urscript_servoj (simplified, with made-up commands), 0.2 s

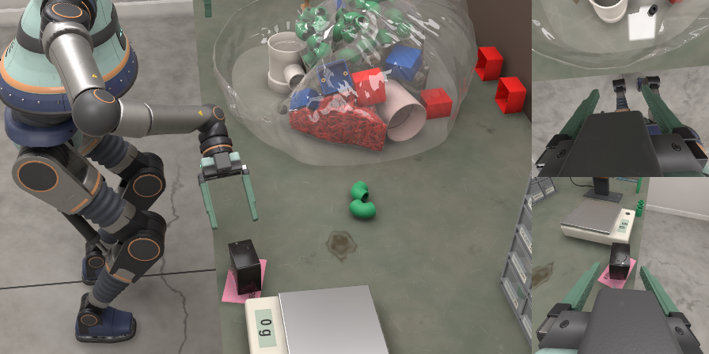R joints 74 77 -104 111 26 -97 127, 375 -562 114, 15 -83 -54, -98 -17 0, 75. L joints 97 36 -78 114 -77 102 -100, 365 116 266, -1 -1 -100, 0 -100 1, 80. Torso joints 288. Camera 319 -1675 1130, 8 77 -63, 99 -12 -1
right: servoj([1.2853, 1.3460, -1.8100, 1.9426, 0.4553, -1.6933, 2.2196])
right: rq_move(17)
left: servoj([1.6957, 0.6207, -1.3616, 1.9815, -1.3517, 1.7809, -1.7462])
left: rq_move(0)
set_torso([0.288])

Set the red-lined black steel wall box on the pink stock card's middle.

right: servoj([1.3364, 1.3747, -1.7531, 2.0333, 0.4927, -1.7943, 2.1622])
